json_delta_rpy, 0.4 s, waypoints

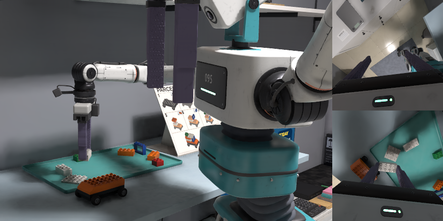R 413 -386 107, 0 -1 -100, -26 -96 1, 62. L 372 427 428, 0 0 -100, 0 -100 0, 128. Base. Camera 537 1010 507, -26 -95 -18, -96 27 2

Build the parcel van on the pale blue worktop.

{"right": {"position": {"x": -39.5, "y": 88.6, "z": -1.3}, "rotation": {"roll": 0.6, "pitch": 0.5, "yaw": 36.1}, "grip": 0.41}, "left": {"position": {"x": 0.1, "y": 0.1, "z": -0.1}}}
